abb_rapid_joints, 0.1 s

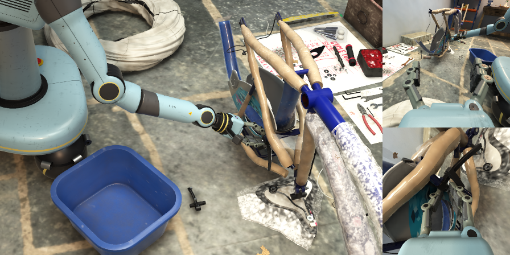R joints 43 12 51 -25 -6 -71, 737 -402 237, 87 -19 -45, -49 -25 -84, 15. L joints 13 46 76 -39 78 -110, 470 355 403, 39 -92 -7, -92 -39 7, 104. Torso joints 10. Camera 96 -1492 1495, 24 67 -70, 96 -29 5
T_ROB_R: MoveAbsJ [43.5,12.1,51.1,-24.7,-5.9,-71.3], vmax, fine, tool0;
T_ROB_R: g_MoveTo 15.1;
T_ROB_L: MoveAbsJ [13.2,46.1,75.9,-38.9,77.5,-109.8], vmax, fine, tool0;
T_ROB_L: g_MoveTo 104.0;
Set_torso [9.8];

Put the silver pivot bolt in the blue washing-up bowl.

T_ROB_R: MoveAbsJ [43.6,12.1,51.0,-24.1,-6.0,-71.3], vmax, fine, tool0;
T_ROB_R: g_MoveTo 15.7;
